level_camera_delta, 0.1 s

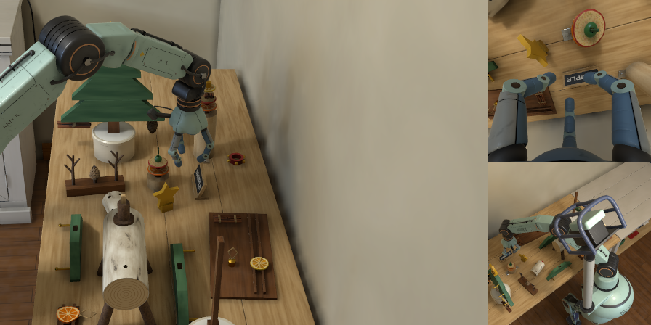R -63 1023 1496, 0 100 1, 56 -1 83, 50, tips 0 -33 146, 29 17 146, -29 17 146. Base. Camera 1147, 5 57 82, 100 -8 0

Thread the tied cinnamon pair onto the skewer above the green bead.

R542501469500510500501t500499500i500500500m500500500 B500500500
